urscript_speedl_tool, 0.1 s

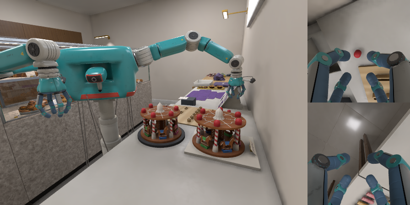R -359 165 519, -2 100 0, 78 1 -63, 40, tips 0 -27 123, 27 0 123, 0 26 123, -27 0 123. L 508 241 935, 16 98 16, 0 16 -99, 40, tips 0 26 123, 27 0 123, 0 -27 123, -27 0 123. Base. Camera 1224, -1 27 96, 100 5 0

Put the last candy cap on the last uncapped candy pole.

speedl(in_tool([0.000, 0.000, 0.000, 0.00, 0.00, 0.00]), a=5) # right
rq_move(174) # right
set_thumb([0.000, 0.000, 0.000]) # right
set_index([0.000, 0.000, 0.000]) # right
set_middle([0.000, 0.000, 0.000]) # right
set_ring([0.000, 0.000, 0.000]) # right
speedl(in_tool([-0.023, -0.030, 0.106, 0.00, 0.00, 0.00]), a=5) # left
rq_move(175) # left
set_thumb([0.000, 0.000, 0.000]) # left
set_index([0.000, 0.000, 0.000]) # left
set_middle([0.000, 0.000, 0.000]) # left
set_ring([0.000, 0.000, 0.000]) # left
set_base([0.000, 0.000, 0.00])
